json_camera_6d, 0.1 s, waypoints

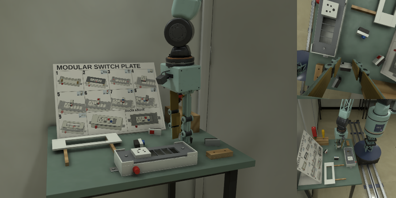R 108 121 907, 4 96 28, -42 -24 87, 49. Camera 344, 1 -98 -20
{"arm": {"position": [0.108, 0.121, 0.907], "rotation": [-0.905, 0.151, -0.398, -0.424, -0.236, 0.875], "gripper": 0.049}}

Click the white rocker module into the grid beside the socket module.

{"arm": {"position": [0.103, 0.110, 0.905], "rotation": [-0.907, 0.069, -0.415, -0.416, -0.292, 0.861], "gripper": 0.038}}
